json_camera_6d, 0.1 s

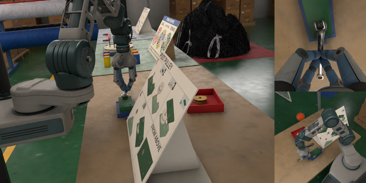R -48 -22 1226, 7 94 34, -64 -22 73, 5, tips 0 -12 158, 14 0 158, 0 13 159, -13 0 158. Base. Camera 471, -8 -93 -35
{"arm": {"position": [-0.048, -0.022, 1.226], "rotation": [-0.762, 0.275, -0.586, -0.643, -0.219, 0.734], "gripper": 0.005, "thumb": [0.000, -0.012, 0.158], "index": [0.014, 0.000, 0.158], "middle": [0.000, 0.013, 0.159], "ring": [-0.013, 0.000, 0.158]}, "base": [0.000, 0.000, 0.000]}

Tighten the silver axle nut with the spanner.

{"arm": {"position": [-0.034, -0.022, 1.223], "rotation": [-0.862, 0.233, -0.450, -0.501, -0.264, 0.824], "gripper": 0.000, "thumb": [0.000, 0.015, 0.141], "index": [-0.021, 0.000, 0.132], "middle": [0.000, -0.024, 0.131], "ring": [0.022, 0.000, 0.132]}, "base": [0.000, 0.000, 0.000]}
